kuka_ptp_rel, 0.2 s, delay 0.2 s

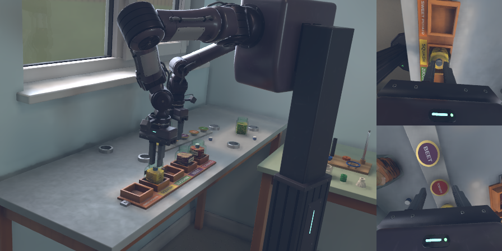R joints 78 0 -116 61 -62 2 64, 502 6 867, 0 0 -100, -100 0 0, 62. L joints 67 92 -111 133 -54 -28 49, 225 326 911, 0 0 -100, 95 30 0, 18. Torso joints 854. Base. Camera -722 1136 1421, 68 -67 -29, -68 -73 9

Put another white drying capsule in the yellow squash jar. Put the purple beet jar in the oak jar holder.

R: PTP_REL {A1 -0.24, A2 0.03, A3 -0.10, A4 -0.11, A5 0.20, A6 -0.12, A7 -0.09}
